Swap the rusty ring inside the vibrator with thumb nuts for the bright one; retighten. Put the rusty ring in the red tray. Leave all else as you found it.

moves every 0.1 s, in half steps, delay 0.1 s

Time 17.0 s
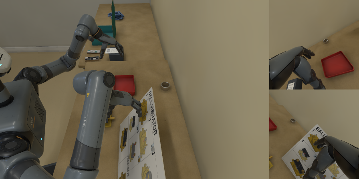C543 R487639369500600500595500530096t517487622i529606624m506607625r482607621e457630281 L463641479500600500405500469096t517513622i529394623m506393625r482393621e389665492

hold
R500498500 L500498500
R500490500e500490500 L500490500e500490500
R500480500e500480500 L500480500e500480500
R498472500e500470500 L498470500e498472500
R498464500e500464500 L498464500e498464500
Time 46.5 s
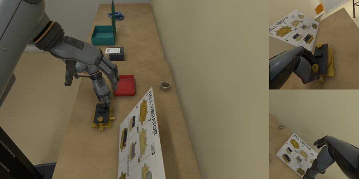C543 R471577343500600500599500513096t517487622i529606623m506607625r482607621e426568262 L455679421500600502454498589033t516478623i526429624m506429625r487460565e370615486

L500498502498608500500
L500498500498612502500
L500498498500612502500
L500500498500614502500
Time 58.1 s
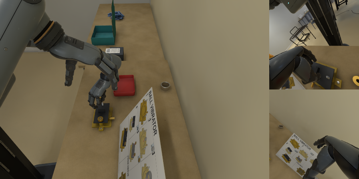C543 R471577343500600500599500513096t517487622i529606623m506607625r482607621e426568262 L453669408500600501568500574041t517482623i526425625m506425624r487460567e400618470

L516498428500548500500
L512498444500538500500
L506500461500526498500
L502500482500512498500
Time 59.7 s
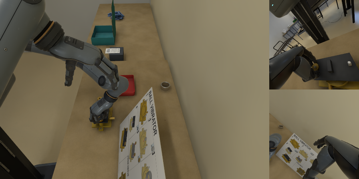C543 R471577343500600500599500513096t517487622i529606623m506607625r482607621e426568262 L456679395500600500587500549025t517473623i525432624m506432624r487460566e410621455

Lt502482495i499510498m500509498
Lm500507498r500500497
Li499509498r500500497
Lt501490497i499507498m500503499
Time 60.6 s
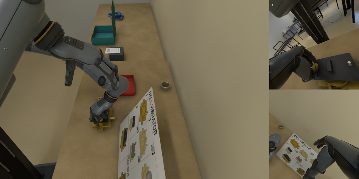C543 R471577343500600500599500513096t517487622i529606623m506607625r482607621e426568262 L456679395500600500587500549021t516472623i525434624m506435623r487460558e410621455

L498498500500468500500t502489498i500506499r500499499
L498498500500436500500
L498498500500412500500e441516553
L498498500500398500500t503486496i499507498m500503499r500499499
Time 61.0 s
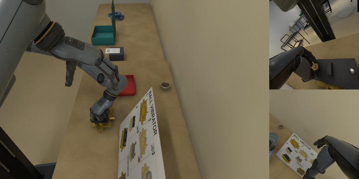C543 R471577343500600501599500513096t517487622i529606623m506607625r482607621e426568262 L456679395500600500567500575021t516472623i525434625m506436623r487459558e402624463

L498498498498392500500t503485496m500504499
L500498498498390500500t503483495i499509497m500505498r500499499
L500498498500388500500
L500498498500388500500t503482495i499510498m500506499r500499500
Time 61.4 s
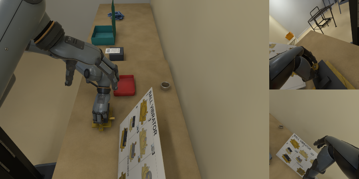C543 R471577343500600500599500513096t517487622i529606623m506607625r482607621e426568262 L456680395499600500491499600020t516471623i525434624m506436623r487458557e384629472

L502496500498388498500e412554483
L502496500500390498500
L504496500500390498500
L506496501500388498500
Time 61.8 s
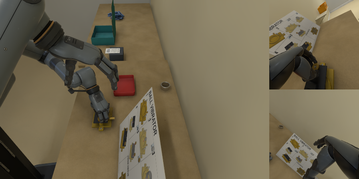C543 R470577343500600500599500513096t517487622i529606623m506607625r482607621e426568262 L455680395498600500420499560019t516471623i525434625m506437624r486457557e366642464

L504496502502388500500
L504496502502390500500
L506496501502402500500
L506496501502422500500t502486496i499507498m500502499
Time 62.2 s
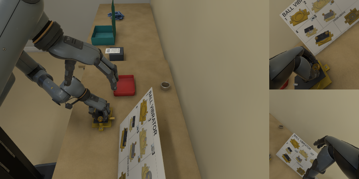C543 R470577343500600500599500513096t517487622i529606623m506607625r482607621e426568262 L455680394499600498401499483019t516472624i525435625m506438624r486457557e361654441

L504494504504456500500t501495499i500502500m500501500
L504494504504490500500t501500500i500499500m500499500
L506496503502528498500t501500500i500498500m500498500
L504496502500562498500t501500500i500497500m500497500
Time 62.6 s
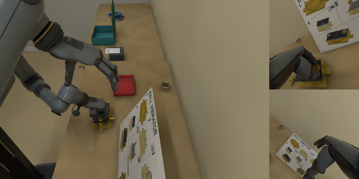C543 R471577343500600501599500513096t517487622i529606623m506607625r482607621e426568262 L455680394500600499408499461023t516476624i525435625m506438624r486457557e362654437

L502498502500588500500t500499499i500496500m500497500e500470595
L500500500502604500500t500503499i501494500m500493500r500501502
L500500500502610498500r500501505
L500500498500612498500t500502500i500497500m500495501r500503506
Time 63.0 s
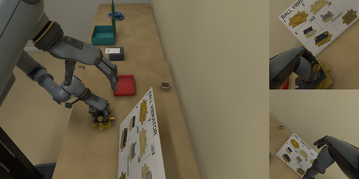C543 R470577343500600500599500513096t517487622i529606623m506607625r482607621e426568262 L455680394499600500404499527030t517477623i526430625m506433624r487458558e364646459

L500500496498614498500r500502506
L500500498498614500500r500501505
L500500500498612500500t500499500m500499500e589428539
L500500500498612500500r500500502
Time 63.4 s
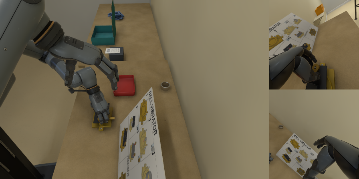C543 R470577343500600500599500513096t517487622i529606623m506607625r482607621e426568262 L455680395500600501456499590034t517479624i526428625m506429625r487460565e381629473

L500498500498612500500e590466480
L500498500500612500500r500500501
L500498498500612500500
L500498500500610500500t500497500i500504500m500503500
